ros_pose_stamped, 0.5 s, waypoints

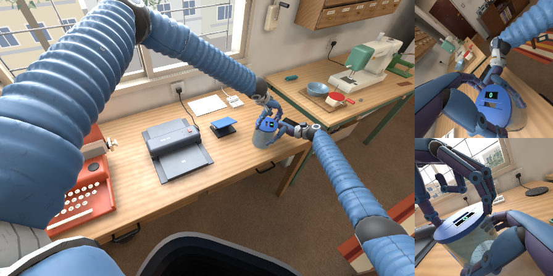R 814 -27 51, -48 79 -37, 85 52 0, 93, tips 14 -15 141, 23 92 142, 6 94 142, -11 93 138. L 812 -26 134, 0 0 -100, -73 69 0, 96, tips 16 12 142, 24 -99 142, 5 -98 142, -9 -35 58. Camera 74 24 760, 65 22 -73, 31 -95 0
right_pose: {position: {x: 0.8142, y: -0.0269, z: 0.0505}, orientation: {x: -0.406, y: -0.722, z: -0.273, w: 0.489}}
right_gripper: {position: 0.0927}
right_thumb: {thumb_x: 0.0143, thumb_y: -0.0146, thumb_z: 0.1414}
right_index: {index_x: 0.0231, index_y: 0.0922, index_z: 0.1424}
right_middle: {middle_x: 0.0058, middle_y: 0.0941, middle_z: 0.1425}
right_ring: {ring_x: -0.0108, ring_y: 0.0929, ring_z: 0.1376}
left_pose: {position: {x: 0.8119, y: -0.0258, z: 0.1340}, orientation: {x: -0.397, y: 0.918, z: 0.001, w: 0.000}}
left_gripper: {position: 0.0957}
left_thumb: {thumb_x: 0.0160, thumb_y: 0.0123, thumb_z: 0.1421}
left_index: {index_x: 0.0238, index_y: -0.0987, index_z: 0.1421}
left_middle: {middle_x: 0.0051, middle_y: -0.0982, middle_z: 0.1417}
left_ring: {ring_x: -0.0091, ring_y: -0.0354, ring_z: 0.0579}

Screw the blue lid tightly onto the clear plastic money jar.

right_pose: {position: {x: 0.8142, y: -0.0269, z: 0.0507}, orientation: {x: -0.406, y: -0.722, z: -0.271, w: 0.490}}
right_gripper: {position: 0.0780}
right_thumb: {thumb_x: 0.0173, thumb_y: 0.0125, thumb_z: 0.1443}
right_index: {index_x: 0.0217, index_y: 0.0707, index_z: 0.1404}
right_middle: {middle_x: 0.0058, middle_y: 0.0815, middle_z: 0.1415}
right_ring: {ring_x: -0.0100, ring_y: 0.0868, ring_z: 0.1376}
left_pose: {position: {x: 0.8127, y: -0.0234, z: 0.1288}, orientation: {x: -0.188, y: 0.982, z: 0.003, w: 0.002}}
left_gripper: {position: 0.0810}
left_thumb: {thumb_x: 0.0158, thumb_y: -0.0180, thumb_z: 0.1436}
left_index: {index_x: 0.0226, index_y: -0.0829, index_z: 0.1425}
left_middle: {middle_x: 0.0056, middle_y: -0.0818, middle_z: 0.1408}
left_ring: {ring_x: -0.0091, ring_y: -0.0353, ring_z: 0.0579}
